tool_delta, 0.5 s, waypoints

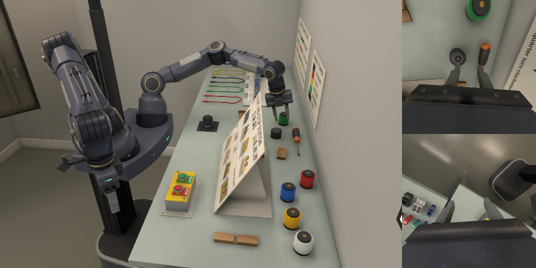R -266 567 610, 0 100 0, -46 0 89, 67. L 333 664 1203, 22 97 -3, 96 -23 -14, 39. Base. Camera 769, -2 52 85, 100 4 0

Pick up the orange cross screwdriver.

R500500500 L471547523498500502500 B500500500
